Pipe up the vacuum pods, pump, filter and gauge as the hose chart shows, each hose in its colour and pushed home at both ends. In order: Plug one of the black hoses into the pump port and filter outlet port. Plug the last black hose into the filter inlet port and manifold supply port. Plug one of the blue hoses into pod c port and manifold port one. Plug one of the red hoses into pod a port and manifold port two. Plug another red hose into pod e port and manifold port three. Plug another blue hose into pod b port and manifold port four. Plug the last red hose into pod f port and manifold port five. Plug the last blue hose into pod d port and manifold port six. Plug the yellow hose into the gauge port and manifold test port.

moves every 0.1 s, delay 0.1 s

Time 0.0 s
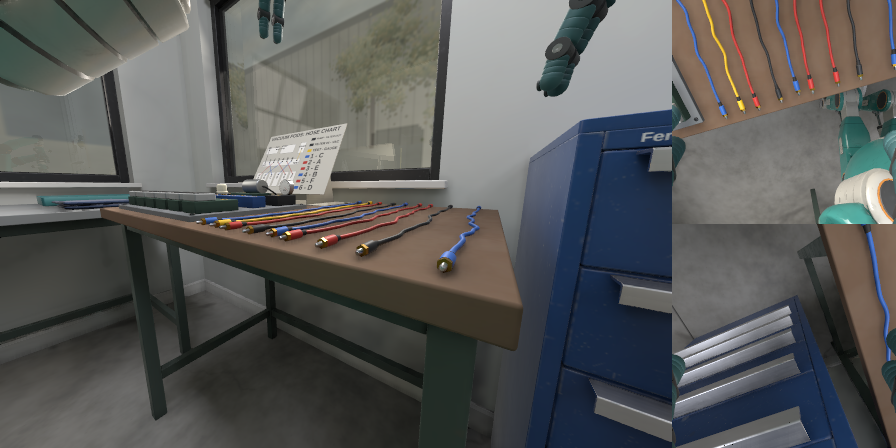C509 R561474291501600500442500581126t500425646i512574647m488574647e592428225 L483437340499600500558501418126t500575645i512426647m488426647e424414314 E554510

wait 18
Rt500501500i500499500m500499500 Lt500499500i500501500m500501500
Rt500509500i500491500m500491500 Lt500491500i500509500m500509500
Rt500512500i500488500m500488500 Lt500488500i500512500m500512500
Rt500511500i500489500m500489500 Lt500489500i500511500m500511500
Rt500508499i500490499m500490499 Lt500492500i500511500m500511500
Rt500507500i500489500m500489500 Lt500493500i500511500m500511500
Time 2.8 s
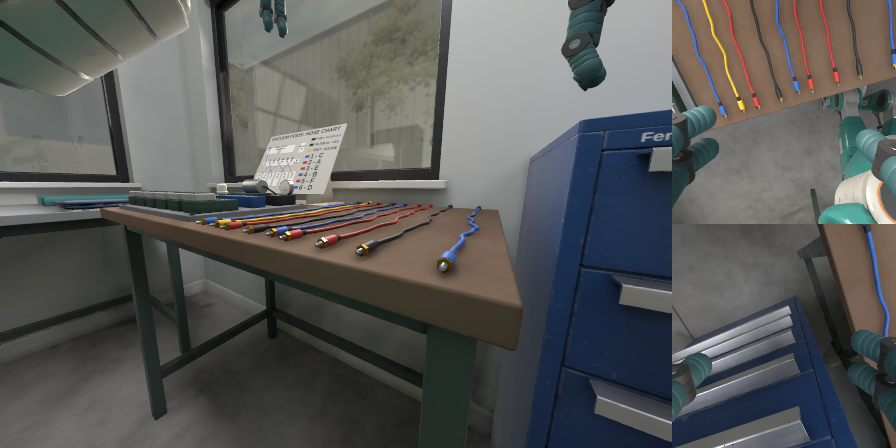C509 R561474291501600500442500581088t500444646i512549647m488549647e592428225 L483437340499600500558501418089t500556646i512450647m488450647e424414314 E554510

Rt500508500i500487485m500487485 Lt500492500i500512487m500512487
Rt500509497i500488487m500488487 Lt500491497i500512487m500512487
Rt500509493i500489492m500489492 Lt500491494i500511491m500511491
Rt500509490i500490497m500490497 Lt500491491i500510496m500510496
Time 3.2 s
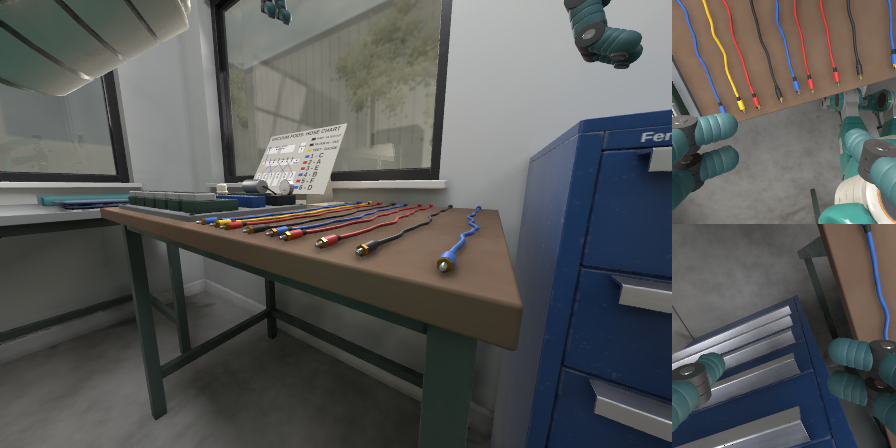C509 R561474291501600500442500581061t500454645i512532634m488532634e592428225 L483437340499600500558501418064t500547645i512466635m488466635e424414314 E554510

Rt500512486i500489499m500489499 Lt500489487i500509498m500509498
Rt500511490i500488500m500488500 Lt500489489i500506499m500506499
Rt500508494i500495500m500495500 Lt500491493i500505500m500505500
Rt500506498i500495500m500495500 Lt500493497
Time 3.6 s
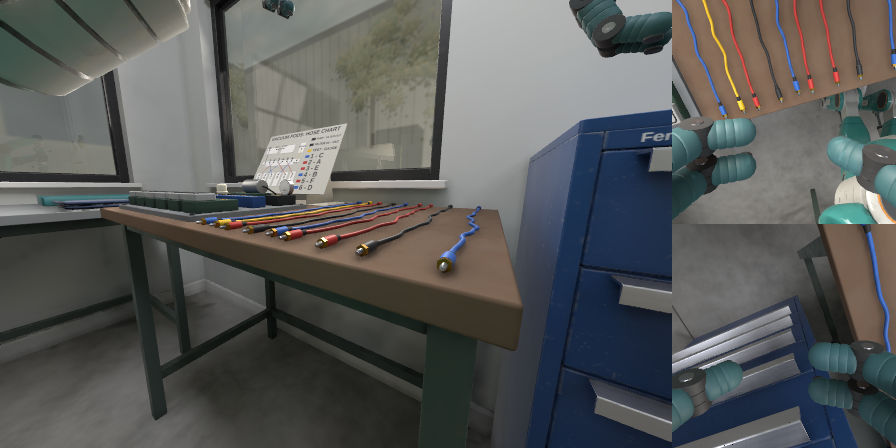C509 R561474291501600500442500581035t500468631i512520631m488520631e592428225 L483437340499600500558501418039t500533632i512477630m488477630e424414314 E554510

Rt500505500 Lt500495499
Rt500506500 Lt500495500
Rt500507500 Lt500495500i500501499m500501499
Rt500506500 Lt500493498i500504498m500504498
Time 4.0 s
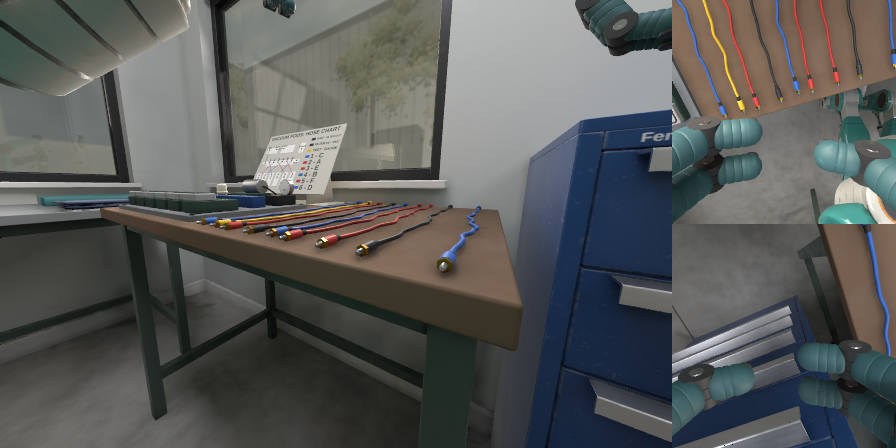C509 R561474291501600500442500581023t500475630i512516631m488516631e592428225 L483437340499600500558501418029t500525629i512480631m488480631e424414314 E554510

Rt500506500 Lt500499499i500501499m500501499
Rt500501500i500499500m500499500 Lt500500501i500499501m500499501
Rt500504498i500496498m500496498
Rt500500499i500499500m500499500 Lt500500501i500498501m500498501
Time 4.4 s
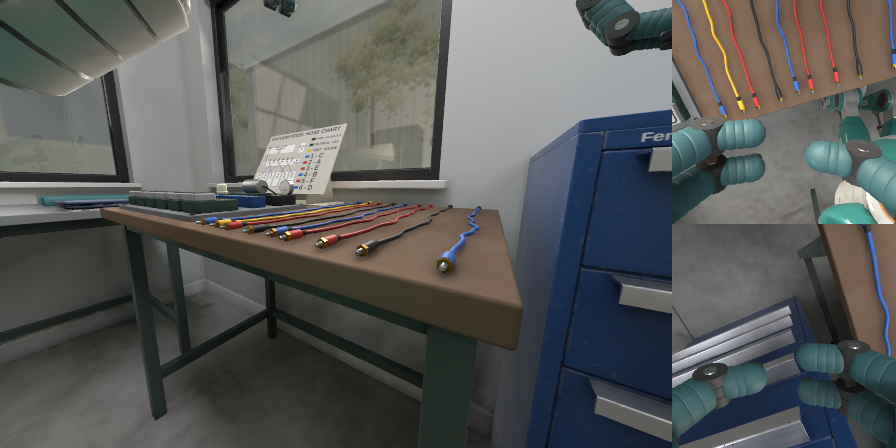C509 R561474291501600500442500581016t500482630i512515631m488515631e592428225 L483437340499600500558501418023t500522628i512481630m488481630e424414314 E554510

Rt500502500i500501500m500501500
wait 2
R500499500
R500496500e502504503 L500496500e499498501
R499490500e504506505 L499490499e499492501
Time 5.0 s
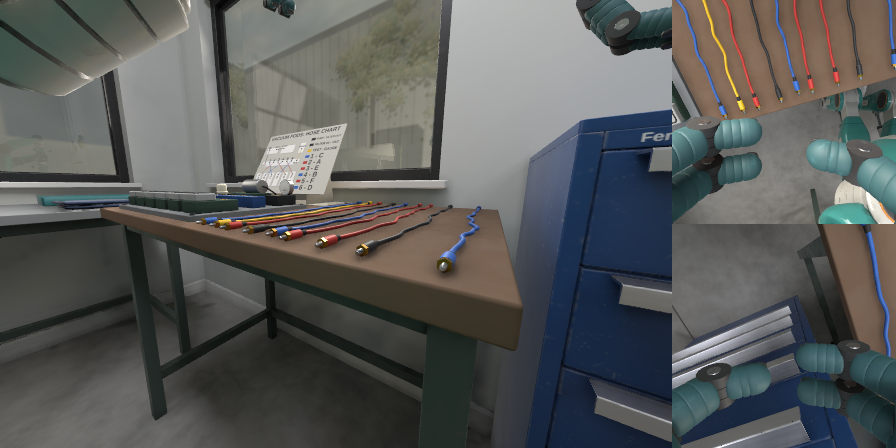C509 R561474291501600500442500581014t500484629i512515630m488515630e592428225 L483437340499600500558501418025t500522629i512479631m488479631e424414314 E554510

R499484500e503502506 L499484499e498485500
R500478500e501495505 L499479500500500499500e499480500
R500474500500500499500e498490504 L499474500e500477500
R499472499e497488504 L499472499e501475498
